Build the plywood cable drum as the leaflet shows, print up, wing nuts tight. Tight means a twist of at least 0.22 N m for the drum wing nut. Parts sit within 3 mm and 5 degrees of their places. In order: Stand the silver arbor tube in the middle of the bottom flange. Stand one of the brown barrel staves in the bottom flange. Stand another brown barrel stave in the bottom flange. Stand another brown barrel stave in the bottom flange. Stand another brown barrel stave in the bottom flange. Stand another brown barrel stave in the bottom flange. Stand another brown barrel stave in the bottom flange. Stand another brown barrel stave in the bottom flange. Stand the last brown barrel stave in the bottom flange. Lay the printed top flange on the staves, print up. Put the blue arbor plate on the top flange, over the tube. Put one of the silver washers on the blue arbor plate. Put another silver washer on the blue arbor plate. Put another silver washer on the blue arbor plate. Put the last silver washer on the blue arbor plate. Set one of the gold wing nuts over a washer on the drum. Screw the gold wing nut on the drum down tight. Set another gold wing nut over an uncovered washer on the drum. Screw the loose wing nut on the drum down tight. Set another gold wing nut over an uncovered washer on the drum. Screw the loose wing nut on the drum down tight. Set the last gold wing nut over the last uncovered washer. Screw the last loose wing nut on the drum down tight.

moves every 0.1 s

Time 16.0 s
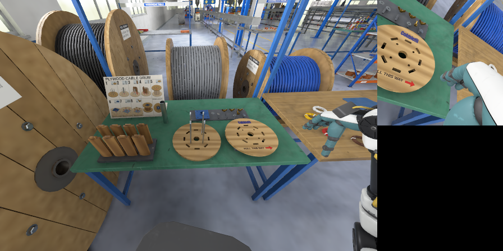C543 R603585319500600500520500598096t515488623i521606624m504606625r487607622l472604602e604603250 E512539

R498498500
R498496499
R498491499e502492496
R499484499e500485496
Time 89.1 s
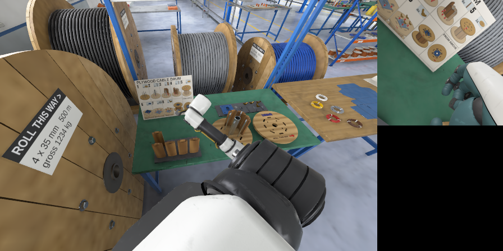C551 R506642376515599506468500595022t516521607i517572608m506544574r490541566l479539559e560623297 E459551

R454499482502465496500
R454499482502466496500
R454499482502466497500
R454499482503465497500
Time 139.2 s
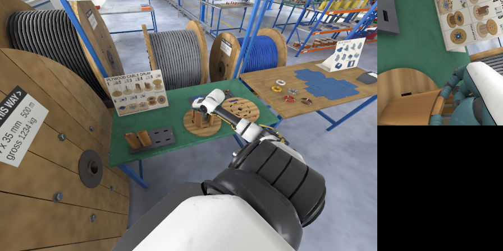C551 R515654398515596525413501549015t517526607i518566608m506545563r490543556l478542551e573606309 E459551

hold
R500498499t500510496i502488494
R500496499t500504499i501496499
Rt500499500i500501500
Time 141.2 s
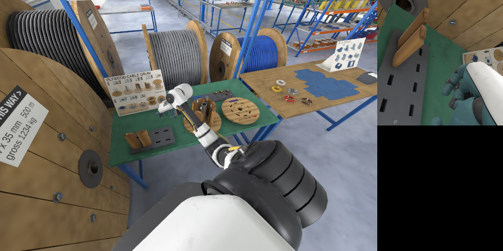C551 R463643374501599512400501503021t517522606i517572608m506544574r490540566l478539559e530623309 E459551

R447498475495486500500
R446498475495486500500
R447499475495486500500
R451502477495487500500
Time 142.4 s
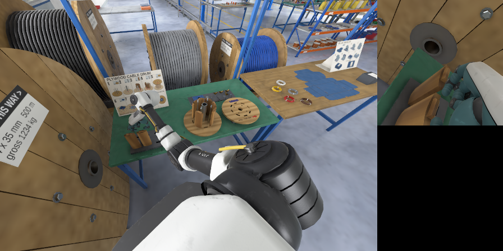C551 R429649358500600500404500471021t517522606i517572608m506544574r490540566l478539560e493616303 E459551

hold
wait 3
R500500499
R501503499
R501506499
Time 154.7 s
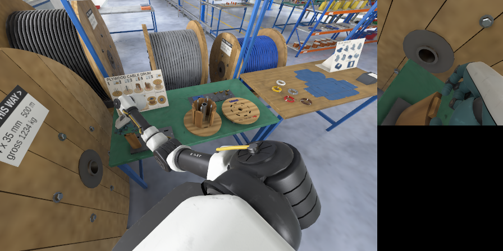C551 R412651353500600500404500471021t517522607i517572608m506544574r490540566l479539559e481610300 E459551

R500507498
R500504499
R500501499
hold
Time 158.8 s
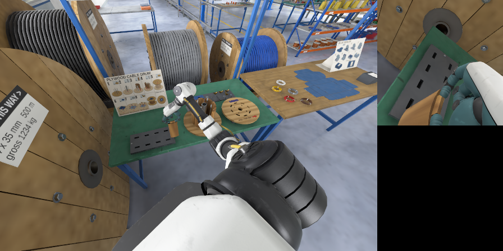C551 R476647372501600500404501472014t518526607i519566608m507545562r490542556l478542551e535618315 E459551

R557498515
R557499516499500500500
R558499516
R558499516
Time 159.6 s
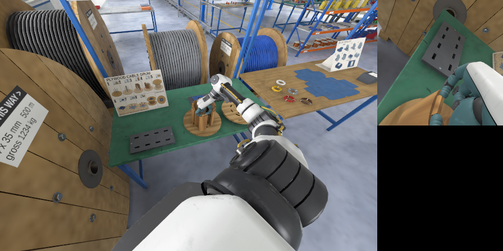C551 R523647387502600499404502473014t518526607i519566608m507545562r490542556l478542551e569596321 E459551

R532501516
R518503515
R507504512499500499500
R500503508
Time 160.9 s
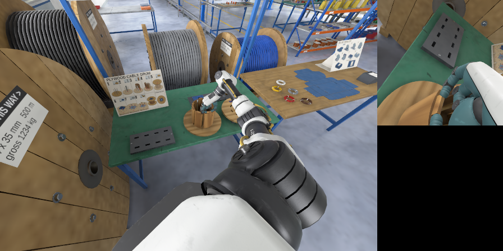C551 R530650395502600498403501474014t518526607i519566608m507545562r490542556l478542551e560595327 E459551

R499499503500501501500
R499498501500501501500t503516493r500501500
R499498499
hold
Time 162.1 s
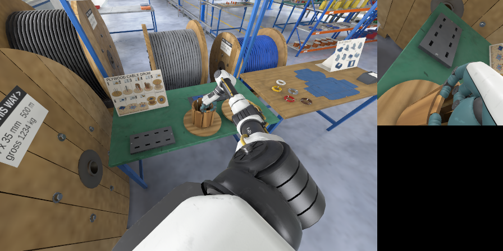C552 R529651397501600498404500473014t520526607i519566608m507545562r490543556l478542551e555595329 E459551

R500502497
R500503497
R500503497
R499503497501500500500
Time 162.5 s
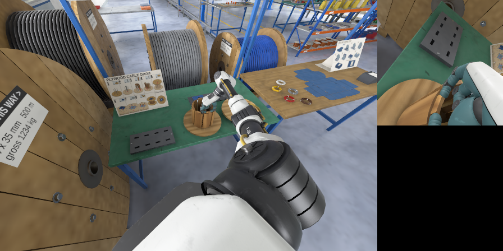C551 R529653397500600498404500473014t519526607i519566608m507545562r490543556l478542551e555596329 E459551

R500503496
R500502497501500500500
R500500498
hold
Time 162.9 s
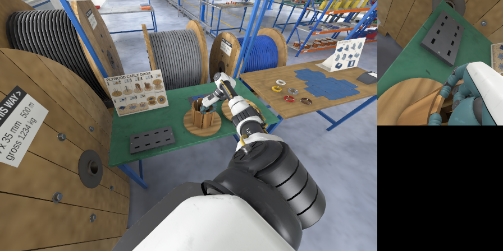C551 R529654397501600499404500473014t519526607i519566608m507545562r490543556l478542551e555596329 E459551

R500500497
Rt500516493i502485492
hold
hold
R500497498t500508497i500492497
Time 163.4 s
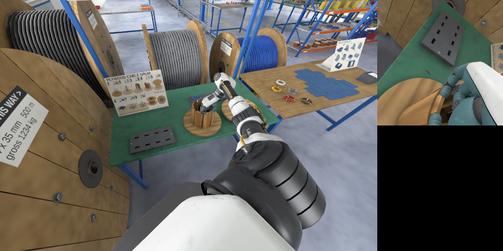C551 R529654397501600499404500473014t519526607i519566608m507545562r490543556l478542551e556596329 E459551

R500495498t501500500i500499500
Rt500498500i500502500
R499495498t500495500i501504500
R499493498t499494501i500505500
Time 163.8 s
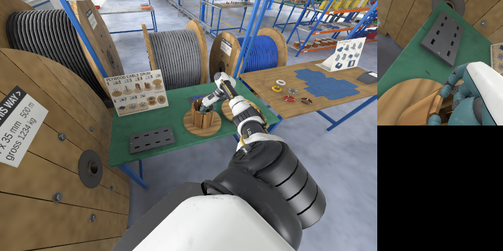C552 R529653397501600499404500473019t519523607i519569608m507545562r490543556l478542551e556596328 E459551

R500489498t499497500i499504500m500500501r500500501l500500501
R499483498500501500500t499500499m500499505r500497503l500498504
R496477498500504501500t499501499m500499506r500498506l500499503
R489476497501510501500t498501499m500500506r500500504l501499504
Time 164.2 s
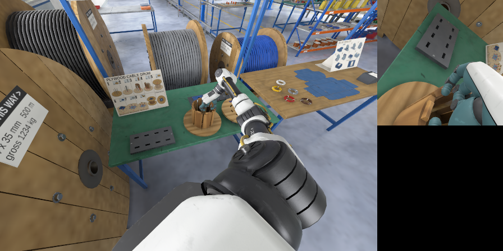C552 R528646397500600499403500477022t518521607i517572608m507544568r490541560l478541554e560595327 E459551

R483479496501517501500i499500500m500500506r500500503
R476485495501525502500m500500505r500500502l501498504
R471490495502531503500m500499504
R468493493502533504500r500500502l500499503
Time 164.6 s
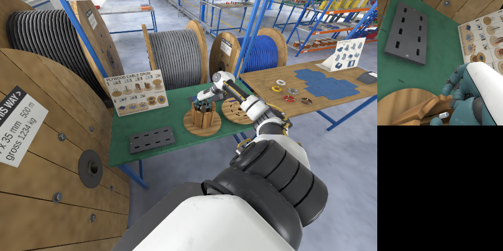C551 R518641395498600501401498515021t517522606i517572608m507543574r490541563l479539558e573592321 E459551

R469494492502533504500r500500502
R471493491503532503500
R474493490503530502500r500500502
R475492488503530502500r500499501
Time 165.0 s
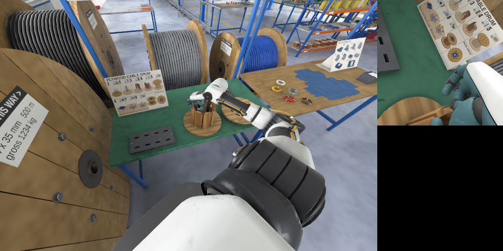C551 R506639392496600507417493556021t517522606i517572608m507543574r490541565l478539559e580592315 E459551

R476491487503531502500r500499501
R477490487503532502500
R478490487504532501500
R478489487504532501500
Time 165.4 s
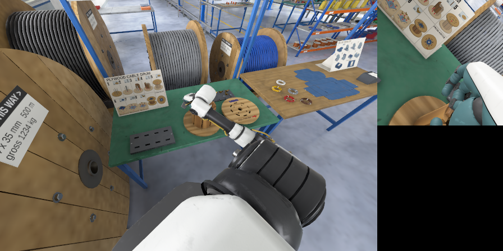C551 R497635387497599513451487586021t517522606i517572608m507543574r490540566l478539559e568612307 E459551

R478490487503531500500
R479490488502530499500
R480491488502529498500
R481492487502528498500
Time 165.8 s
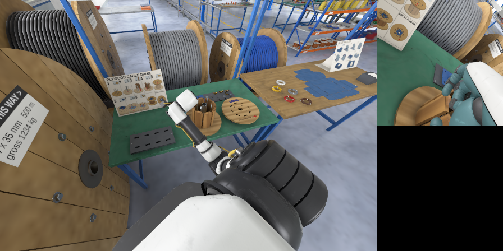C551 R490631382503599516491484598021t517522606i517572608m507543574r490540566l478539559e534630297 E459551

R483494489502523498500
R488495492501516498500
R494496496500509499500
R498498498
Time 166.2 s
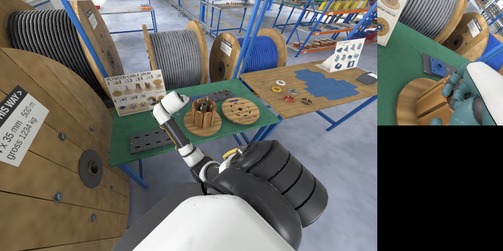C551 R486630380508598516512483598021t517522606i517572608m507543574r490540566l478539559e515631291 E459551

hold
hold
hold
hold
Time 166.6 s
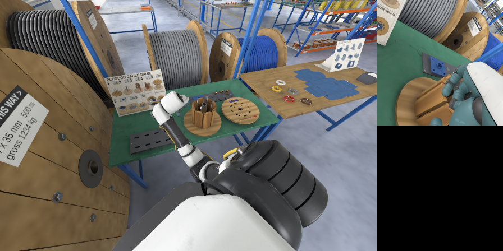C551 R486630379508598516511483598021t517522606i517572608m507543574r490540566l478539559e514631291 E459551

B499498501
B496493504
B493488507
B491484509
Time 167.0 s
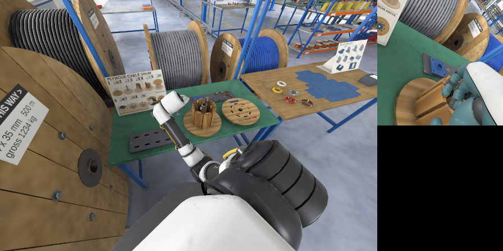C551 R487630380508598516511483598021t517522606i517572608m507543574r490540566l478539559e515631291 E459551

B489479511
B487474513
B485470516
B483468518
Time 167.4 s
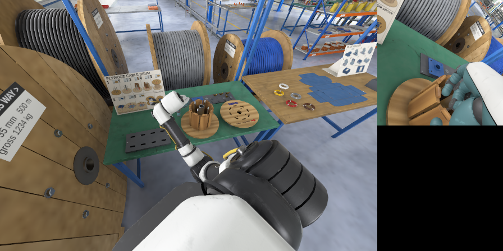C551 R486630380508598516511483598021t517522606i517572608m507543574r490540566l478539559e514631291 E459551

B482465519
B481463520
B480461521
B479460522
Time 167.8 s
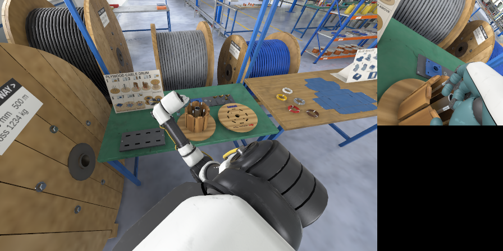C551 R486630380508598516511483598021t517522606i517572608m507543574r490540566l478539559e513631291 E459551

B479459522
B479460522
B479459522
B480461521
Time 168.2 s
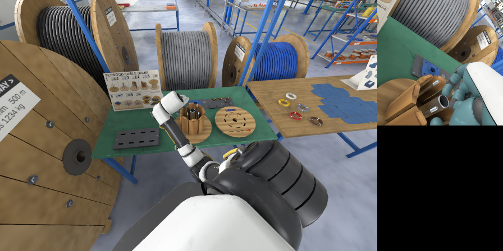C551 R486630380508598516511483598021t517522606i517572608m507543574r490540566l478539559e512631291 E459551

B481463520
B482465519
B484468517
B485471516
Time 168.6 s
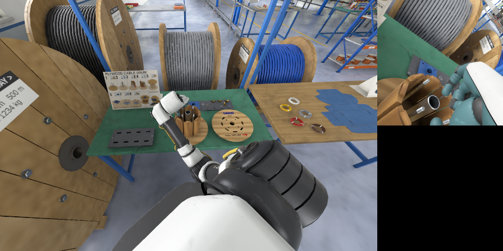C551 R485630379508598516511483598021t517522606i517572608m507543574r490540566l478539559e512631291 E459551

B487475514
B489479511
B492484509
B494489506
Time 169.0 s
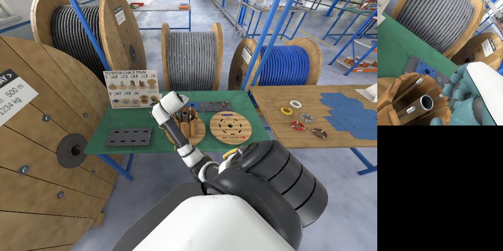C551 R485630379508598516511483598021t517522606i517572608m507543574r490540566l478539559e512631291 E459551

B496493504
hold
hold
R501499499501503500500
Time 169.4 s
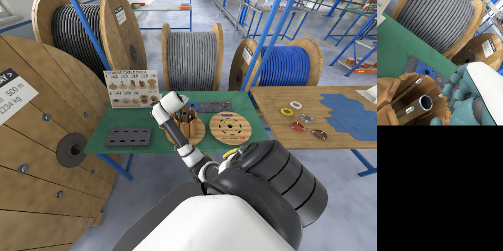C551 R486630379508598517512483598021t517522606i517572608m507543574r490540566l478539559e514631291 E459551

R503500498502507500500
R507502497504514500500
R510503496506520500500
R513503495507525500500
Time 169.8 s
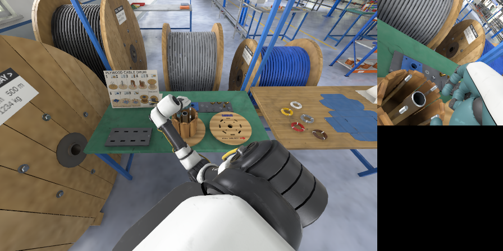C551 R489631379512597521533477591021t517522606i517572608m507543574r490540566l478539559e512631289 E459551

R514504495508529499500
R512503495507528498500
R509503496506523498500
R507501497505516498500
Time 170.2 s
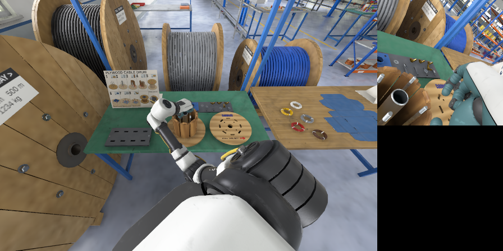C551 R495633377522595524563468570021t517522606i517572608m507543574r490540566l478539559e508630288 E459551

R505501498503510498500
R503499498501505499500
hold
hold
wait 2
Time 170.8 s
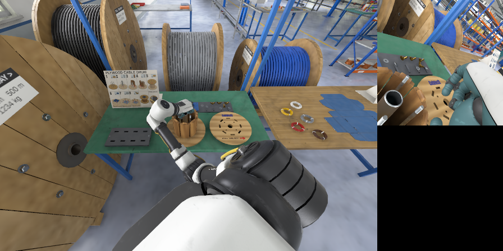C551 R496633377525594524567466566021t517522606i517572608m507543574r490540566l478539559e507630289 E459551

hold
R500499500
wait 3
Rt500500501i500501502m500500501
Rt501495509i500508510m499501512
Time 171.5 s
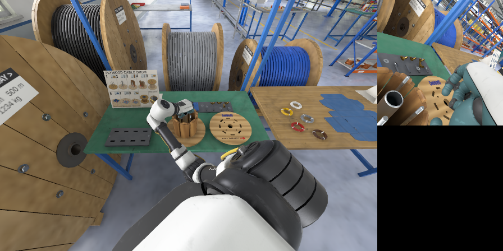C551 R496633377525594524567466566022t517521607i516573610m506543575r490540566l478539559e507630289 E459551

Rt501484516i501521516m498515535
Rt501473515i505528513m499537546
Rt498472507i507523505m501558536
Rt499483501i506511500m502543517
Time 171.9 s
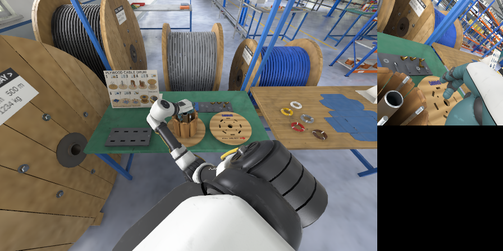C551 R496633377525594524567466566089t517492624i522604625m506588626r490540566l478539559e507630289 E459551

Rt498493499i503504499m501527502
Rt499497500m500511499
hold
hold
hold
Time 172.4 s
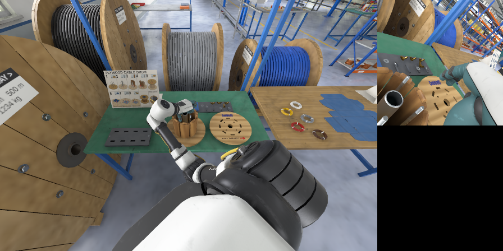C551 R496633377525594524567466566096t515488623i524606624m506606625r490540566l478539559e507630289 E459551

R505500500t500512501i500484501m500488500
R513503501t500516501
R524507504t500515501i500487500m500488500
R534511506500500501500t500512500i500488500m500488500
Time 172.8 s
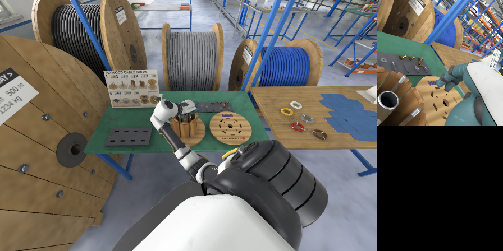C551 R501635379525594524567466566075t515502624i523590625m506594625r490540566l478539559e513631290 E459551

R544516508t500507500i500494500m500488500
R550519509t500506500i500494500m500490500
R552521511499499500500t500505500i500497500
R551522512t500501500i500499500m501500500
